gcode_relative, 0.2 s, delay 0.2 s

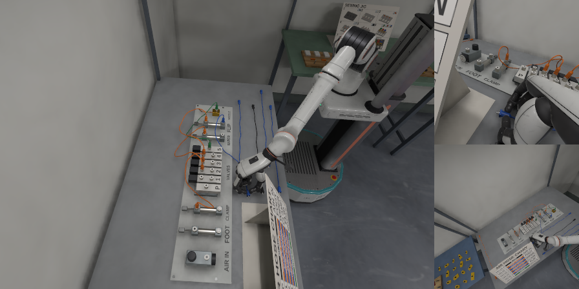R 573 596 -2, -4 41 -91, 99 11 0, 0, tips 24 52 154, 26 80 156, 9 62 90, -14 58 81, -31 59 73. Base. Camera 741 1010 903, -2 -60 -80, -100 -5 6

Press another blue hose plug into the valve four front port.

G91 G1 X7.1 Y-6.4 Z30.0 A-3.5 B-5.2 C4.9 S0.0
M100 (thumb) 1.1 1.7 -1.0
M100 (index) 0.3 -2.3 -0.8
M100 (ring) 0.3 1.4 -0.8
